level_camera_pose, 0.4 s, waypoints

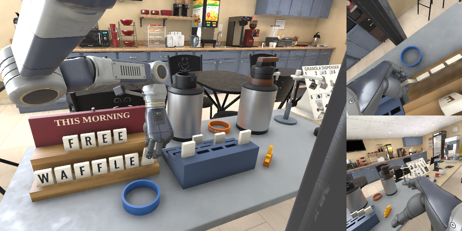R 475 124 370, -53 58 62, 58 -28 77, 96, tips 15 -12 123, 21 106 124, 4 106 125, -13 107 122, -28 104 102. L -64 343 529, -18 96 22, -37 -27 89, 8, tips 15 -35 125, 25 -57 126, 6 -58 125, -10 -43 56, -22 -42 50. Base. Camera 1173, 1 39 92, 100 -2 0
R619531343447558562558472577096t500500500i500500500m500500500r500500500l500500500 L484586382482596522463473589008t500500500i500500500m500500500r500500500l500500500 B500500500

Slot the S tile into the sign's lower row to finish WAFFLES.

R619531342447558562558472577096 L482588382496597525460476589000t502488497i498507497m500506497l501501500
